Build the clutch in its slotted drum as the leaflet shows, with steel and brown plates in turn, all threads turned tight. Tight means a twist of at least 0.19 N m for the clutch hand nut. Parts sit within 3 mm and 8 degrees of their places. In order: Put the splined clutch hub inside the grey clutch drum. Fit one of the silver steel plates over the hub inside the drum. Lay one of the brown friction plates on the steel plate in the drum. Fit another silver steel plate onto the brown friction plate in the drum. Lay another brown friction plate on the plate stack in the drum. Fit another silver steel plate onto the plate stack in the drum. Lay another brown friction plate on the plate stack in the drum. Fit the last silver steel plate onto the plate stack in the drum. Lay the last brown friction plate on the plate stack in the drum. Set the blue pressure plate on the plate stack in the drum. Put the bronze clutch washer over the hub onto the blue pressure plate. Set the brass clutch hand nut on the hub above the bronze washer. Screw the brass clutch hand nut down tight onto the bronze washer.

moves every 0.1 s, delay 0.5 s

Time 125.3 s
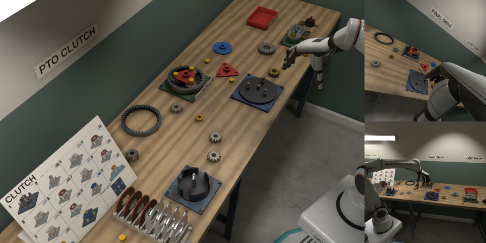C548 R618749541500600501439500579137t521485675i530648677m506649678r482650673l460647646e664681417

hold
Ri499500500m500498500
Ri497500500m500473498r500485502l500497502
Ri494500500m501437479r501441491l502469509
Ri493500499m502422446r502416458l509424494
Rm503443438r503428424l511413455
Rm502475455r501466433l506444432
Rm501495482r501493463l502483450
R500500500m500498491r501500491l501500480
Rm500500494r501500497l501502495
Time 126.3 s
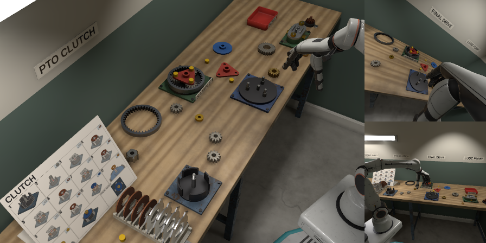C548 R618749541500600501439500579120t521485675i525648677m506602667r483610671l461628653e664681417

Rl501502495 B501504500
Rl500501496 B503515500
B505530500
B507543500
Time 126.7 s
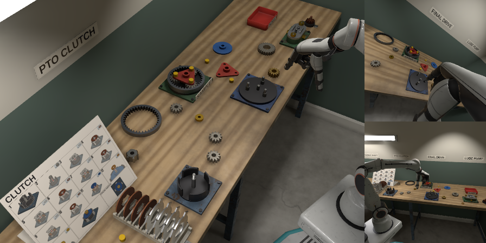C548 R618749541500600501439500579097t521484675i522643678m509562611r485557596l469554590e664681417

B509552500
B510557500
B510558500
B509553500
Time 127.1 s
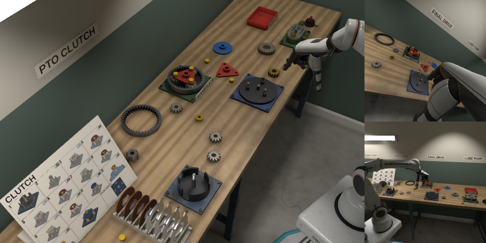C548 R615749539500600501439500579097t521484675i522643678m509562606r486557594l470556585e662681416

B508546500
B506534500
B503520500
hold
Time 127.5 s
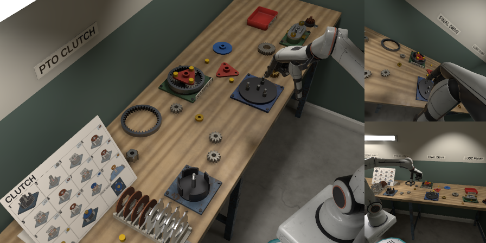C548 R594749528500600501439500579097t521484675i522643678m509562606r486557594l469555585e642681406

hold
hold
hold
hold
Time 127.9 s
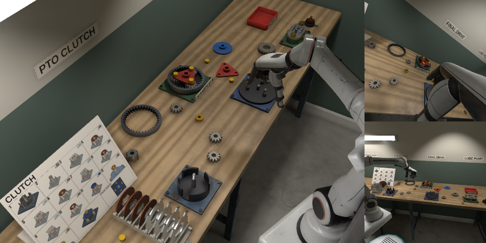C548 R577749519501600501439500579097t521484675i522643678m509562606r486557594l469555585e624681396

hold
hold
R500501500
R500507500e500507500
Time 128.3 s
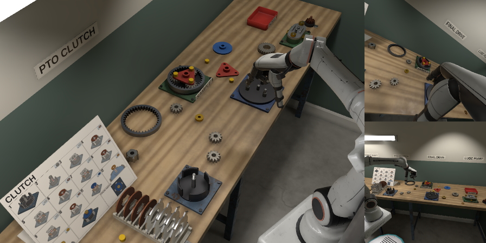C548 R577749519500600501439500579097t521484675i522643678m509562606r486557594l469555585e623681395

R501515500e500516500
R501522500e500521500
R500524500e500521500
R500524500e500521500
R500521500e500521500
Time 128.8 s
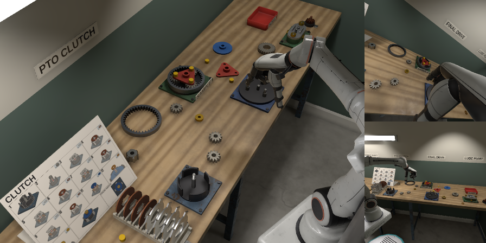C548 R577749519500600501439500579097t521484675i522643678m509562606r486557594l469555585e623681395

R501514500e500520499
Re500513499
hold
R500499499
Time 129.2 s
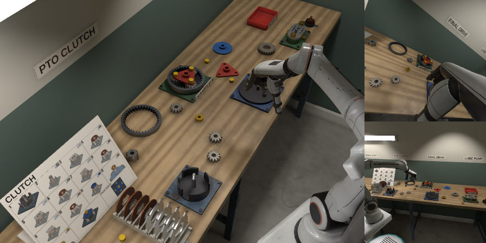C548 R577758519500600501439500579097t521484675i522643678m509562606r486557594l469555585e623689395

hold
hold
R487504497t500502501i499499500
R473507494499499501500t500508501i499494500
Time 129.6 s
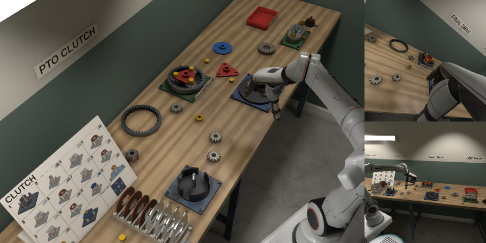C548 R577765519500600501439500579097t521484675i522643678m509562606r486557594l469555585e623697395

R462511492t500511501i500491500
R456512491499499502500t500514501i500493499
R451513490499498503500
R451513490499498503500i500495499
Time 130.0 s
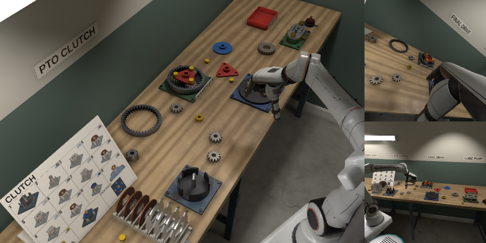C548 R577764519500600501439500579097t521484675i522643678m509562606r486557594l469555585e623697395

R451514489499498502500t500503498i500491499
R451514489499498503500t500508499i500490499
R451513489t500511500i500489500
R451513489499499503500t500512500i500487500
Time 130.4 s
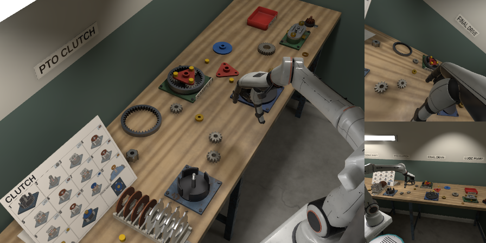C548 R562769516499600499438500578081t521495678i521632679m509562606r486557594l469555585e624696399

R450513489499498503500t500512500i500487500
R451514490499498503500t500511500i500489500
R451513489499499504500t500510500i500495500
R451513489498499504500t500503500i500501500
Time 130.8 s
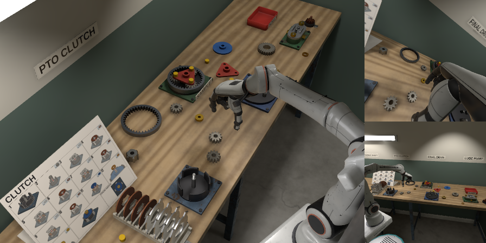C548 R540775512497600497435500576067t522504677i521622678m509562606r486557594l469555585e622695406

R451513489498498503500t500504499i500493499m500500498r500500499l501500499
R451514490499498503500t499500500i500499500m500500499r500501500l501500500
R452513490499499503500t500505500
R452513490499499504500t500508500i500495500m500500499r500500499l500500499
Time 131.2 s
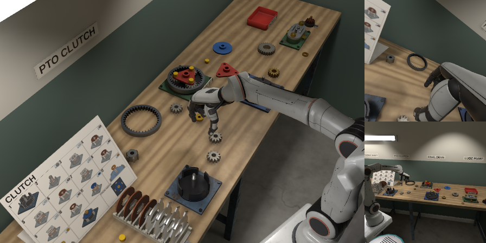C548 R518781507495600495433500575045t522518677i522608678m509562606r486557594l469555585e615695415

R452513490499498504500t500502500i500501500m500500501r500500501l500500499
R452513490499498503500t500505500i500496500m500500501r500500499
R453512490499499503500t500498500i500503500r500500501l500500501
R456512490499499503500t500499500
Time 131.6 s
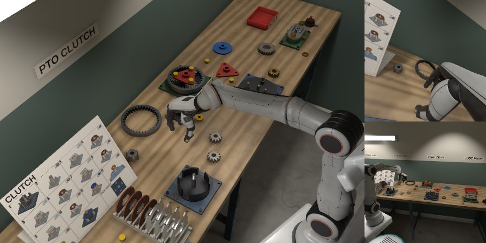C548 R497787503493599493431500573037t522524676i522603677m509562604r486557593l470555584e604697423

R464510492499499503500
R474506495
R486502497i499500500
R495500499500500502500
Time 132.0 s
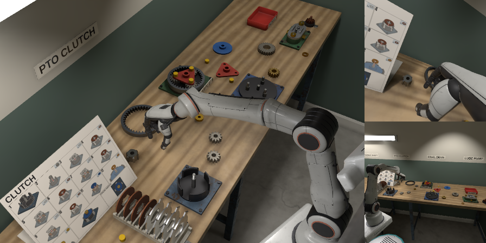C548 R475793499490599490430500571033t521529676i522603678m509561605r486557594l470555584e591702430

hold
hold
hold
hold
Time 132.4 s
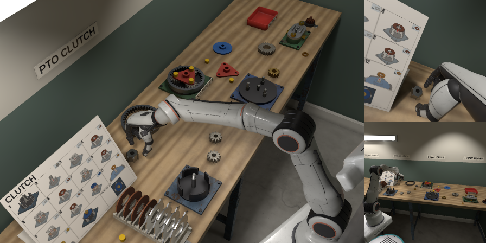C548 R458797495489599488429500570034t521528676i522605678m509562605r486557594l469555585e579708433

hold
R503498501
hold
hold
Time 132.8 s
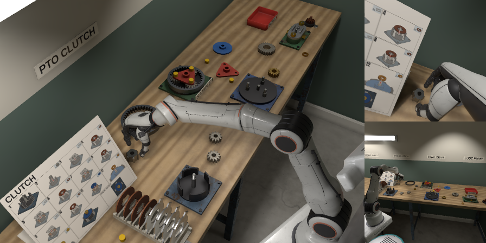C548 R457797495487598488428499570034t521528676i521605678m509562605r486557594l469555585e579709434

hold
R494505500
R488512501
R491519501
R497520501501500501500
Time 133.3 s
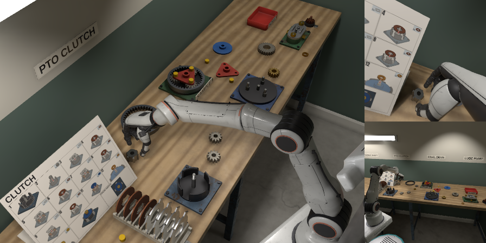C548 R457797495487598488428499570034t521528676i521605678m509562605r486557594l469555585e579708434

R501516500
R501511499
R501505500
R502502500
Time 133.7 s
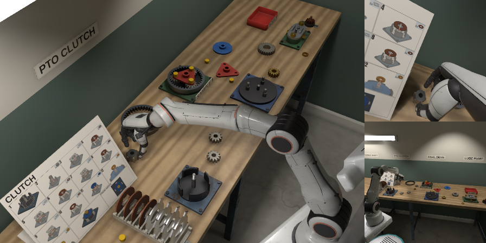C548 R454801496487598488428499570034t521528676i521605678m509562605r486557594l469555585e576710435

hold
hold
hold
R500499499t500505500i500496500
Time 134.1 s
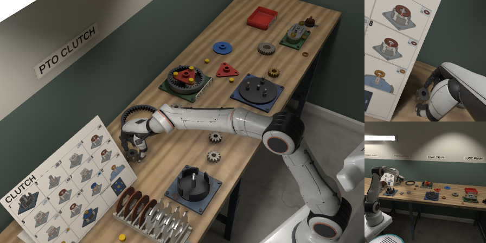C548 R453808496487598489428498570034t521528676i521605678m509562605r486557594l469555585e574712436

R499499498
Ri500496500
Rt500504500i500496500
Ri500496500
Rt500503500i500496500
Rt500503500i500496500
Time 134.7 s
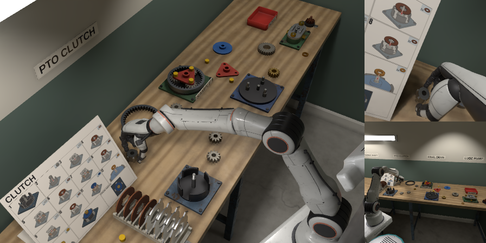C548 R453808496487598489429498570034t521528676i521604678m509562605r486557594l469555585e574712436

Rt500503500i500496500
Rt500504500i500496500
Rt500499500i500495500
Rt500501500i500499500
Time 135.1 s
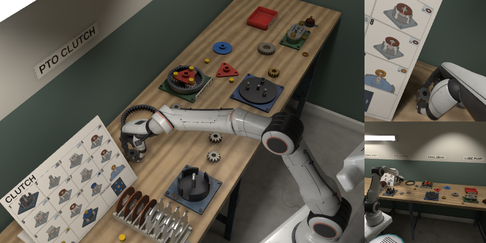C548 R453808495487598489429498570025t522534676i522600678m509561605r486557594l469555585e573712436

Rt500507498i500493498m500500498r500500498l501500498
R502496500t501515496i501487496m500500495r500500496l501501496
R502491500t502519495i502482495r500500496
R501480500t501516496i502485496m500500495r500500496l501501496
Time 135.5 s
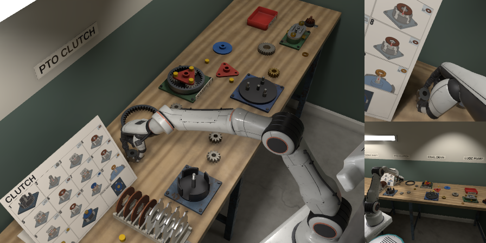C548 R453808495487598489429498570021t522537677i522596678m509561605r486557594l469555585e574712436

R501469500t501517496i502484496m500500496r500500496l501501496
R501458500m500500496r500500496
R503452499m500500496r500501496l500501497
R511453495500499500500t502517496m500500496r500501496l500501497
R520458491500497500500m500500496r500501496l500501497
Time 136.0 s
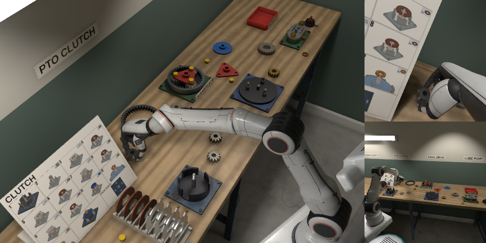C548 R453806495487598489429498570018t522538676i522594678m509562601r486557590l470556581e574712436

R532473485499496500500m500500496r500501496l500501497
R542488481499494500500
R546498479500494500500i502483495m500501497r499502498l500501498
R547499479500494499500
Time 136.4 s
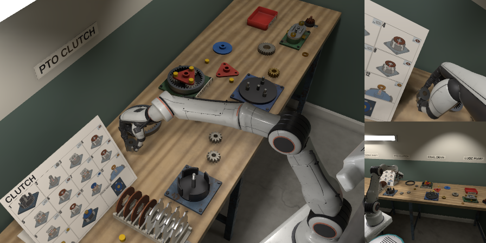C548 R454789495486598489429498570018t521539676i522594678m509562596r486557585l470558577e577709434

R546499478499494499500
R547499478499493499500m500501499r500502499
R546499479499493499500
R546500479499494499500
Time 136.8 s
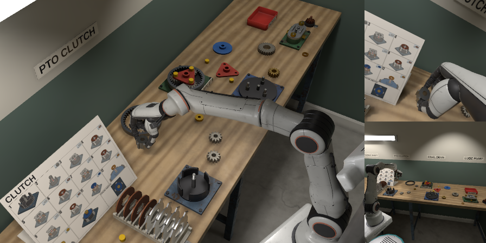C548 R468780488486598489424497565018t521539676i521594678m509562591r486558581l469559574e590702427

R545500480499494499500
R541500482499494499500
R533500485499495499500
R525500488499496499500
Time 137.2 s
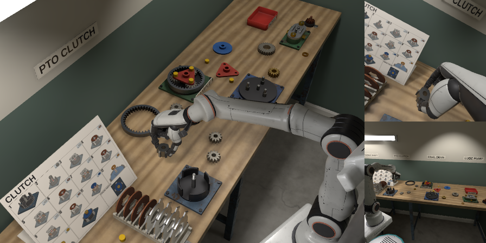C548 R488781478487598488418497558019t522539676i521594678m509563589r486560580l469559573e608696418

R514499494
R506499498
hold
hold
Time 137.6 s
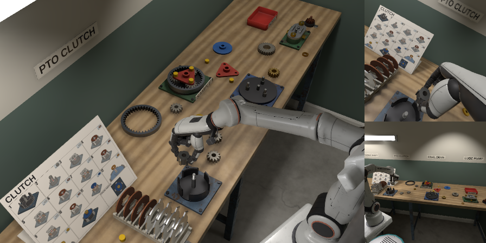C548 R505781469488598487414496551019t522539676i521594678m509564589r486561580l469559572e623695408

R501499501500500499500
Rt500517496i503483496
hold
R501498500
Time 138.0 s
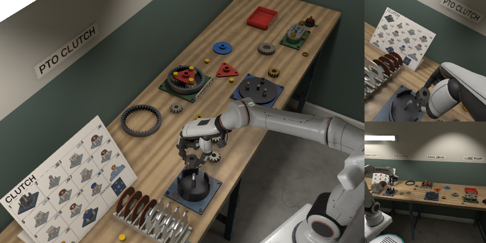C548 R511781467489598486413497549019t522539676i521594678m509564589r486561580l469559572e629696404

R502498498
R503500489500499500500
R505502480500498500500
R505503478501498500500
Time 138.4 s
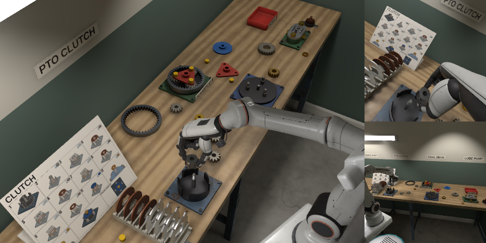C548 R511782467490598486413498549019t521539676i521594678m509564589r486561580l469559572e628696404

R504503483
R502510491
R501518497
R501521500
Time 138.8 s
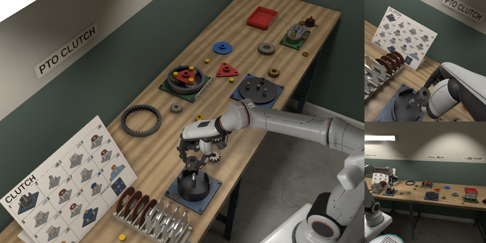C548 R511782464490599486412498548019t520539676i522594678m509564589r486561580l469559572e630696403

R501521500
R501524501
R501529500
R500526500t502517496
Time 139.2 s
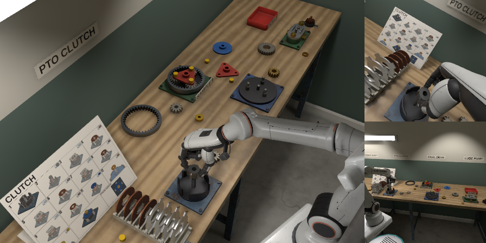C548 R512786457490599487412497547019t520539676i522594678m509564589r486561580l469559572e634697402

R501518500
R501509501
hold
R501501500
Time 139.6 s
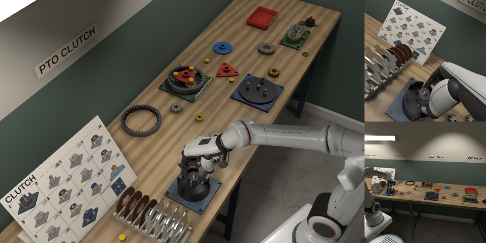C548 R512797457491599486412498547019t520538676i522594678m509564589r486561580l469559572e631696404

hold
hold
R500501500500499500500t501509498i501492498
R500500500t500499500i500499500
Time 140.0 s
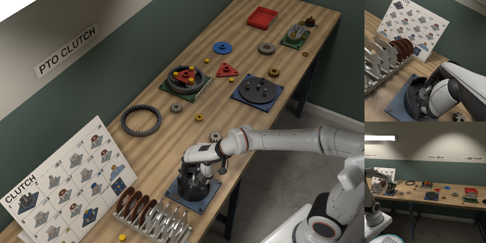C548 R512804457490599486412498547019t521538676i522594678m509564589r486561580l469559572e627696406

Ri500501500
R501499500t500499500i500502500
R501490500t500499500i500502500
R501478500500501500500t500498500i500503500
R500465500500506500500t500491500i500509500m500499506r500499502l501498503
R500460499499511500500t501486500i500514500m500499508r500497509l501497505
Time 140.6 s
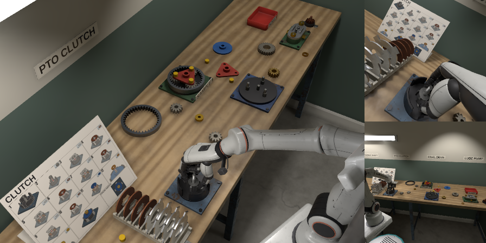C548 R512804458491599487411498546021t521537676i522594678m509564589r486561580l469559572e627696406

R500466495498514501500t501483500i500517500m500499508r500499507l501497508
R500476490498517502500t501483500i500517500m500500509r500499504
R501482487498518502500t500483500i500517500m500500508r500500503l500500504
R501483485498517502500t500482500i500517500m500500507l500500502
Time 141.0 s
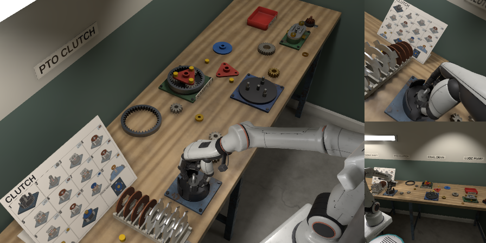C548 R512798457490599487412498548025t521535676i522597678m509564589r486561580l469559572e629696405

R501487481498517503500t500485500i500514500r500500503l500500503
R501492477498517504500t500491500r500500503
R502494474498517505500l501500502
R502494473497517505500r500499502
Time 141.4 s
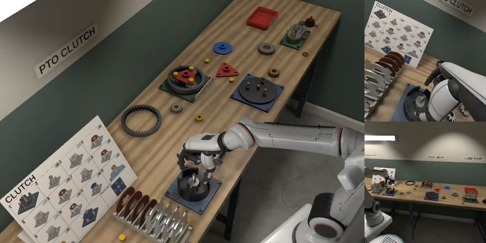C548 R512785454484598487425497566054t521515677i522618678m509562600r486559587l470556580e638698401

R502494470497519506500r500499502
R501495466497521506500l500500501
R501496464497522507500
R501498463498523509500
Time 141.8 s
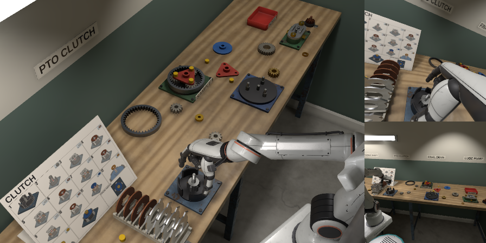C548 R511779446475596489445495584079t521498677i522634678m509562605r486559591l469556583e646700403

R502500462500523510500
R501505460502524511500
R500509458503526512500
R500512459505525513500
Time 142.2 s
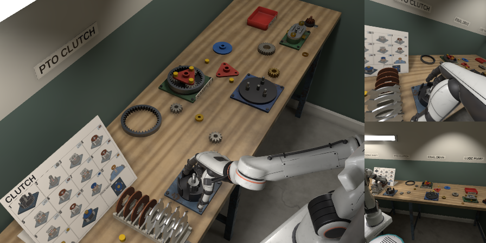C548 R511777433462593495473494596080t521498677i522635678m509562605r486557593l470556584e650700412

R501514462506523513500
R501515467506521512500
R500513473506518509500
R500510481504513506500
